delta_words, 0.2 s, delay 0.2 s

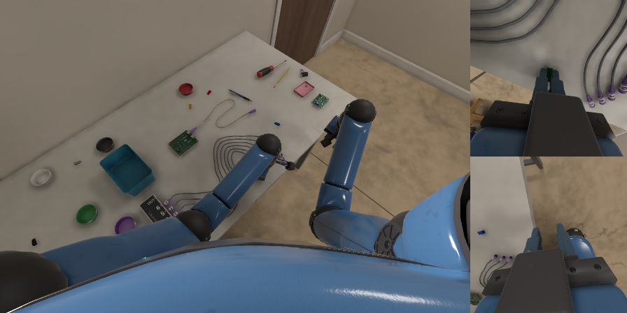R 363 703 439, 7 98 19, 74 8 -66, 30. L 99 789 336, 0 100 0, 43 0 90, 9. Base. Head -6 62. Camera 802, 0 88 47, 100 0 0

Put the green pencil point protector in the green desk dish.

R right 0 L left 1 up 14 close 9 B500500500 E501500
